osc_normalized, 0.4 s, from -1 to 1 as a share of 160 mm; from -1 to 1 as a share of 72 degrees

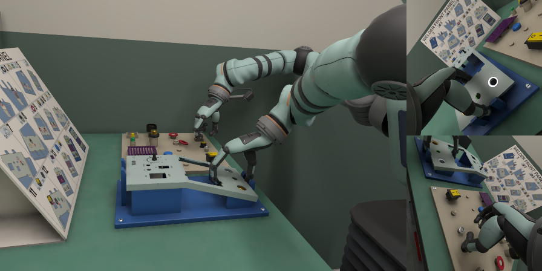R 530 -354 38, 0 0 -100, 81 59 0, 14, tips 14 20 90, 14 58 92, 5 37 63. L 511 -103 29, 13 0 -99, -99 -9 -13, 57, tips 13 -3 104, 17 -75 105, 3 -69 105. Base. Camera 661 447 294, -15 -94 -29, -99 13 7

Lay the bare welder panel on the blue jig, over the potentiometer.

[-0.018, 0.022, -0.139, 0.000, 0.000, 0.000, 0.64, 0.000, 0.000, 0.000, 0.000, 0.000, 0.000, 0.000, 0.000, 0.000, 0.001, 0.000, -0.005, -0.001, 0.006, 0.002, -0.43, -0.002, 0.241, 0.043, 0.002, -0.151, 0.011, 0.001, -0.045, 0.006, 0.000, 0.000, 0.000]
